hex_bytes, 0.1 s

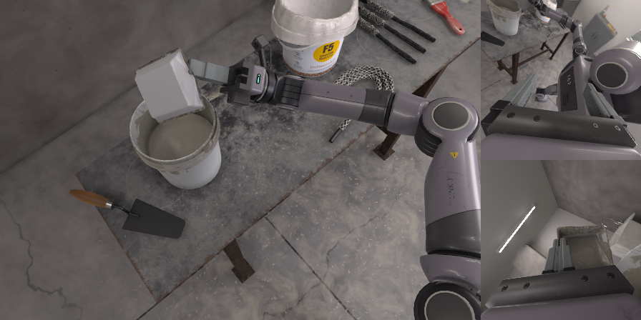R -125 484 417, -85 -52 -7, -49 74 47, 2. L -69 342 -283, 44 54 71, 89 -35 -29, 94. Camera 819, -8 90 43, 100 8 0

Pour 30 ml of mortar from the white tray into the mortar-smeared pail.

7D684D7D0800800800FFF800800800800800800000
